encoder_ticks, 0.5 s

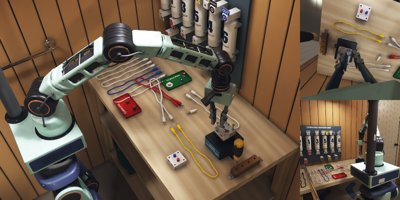R joints 35 49 13 72 -11 60 -51, 573 -280 1004, 0 0 -100, -50 87 0, 21. Torso joints 444. Base. Camera -32 -977 2037, 31 64 -70, 86 -50 -9
2442,2607,2191,2864,1925,2736,1469,21,444,0,0,2048

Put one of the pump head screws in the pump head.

2442,2609,2191,2866,1924,2731,1469,0,444,0,0,2048
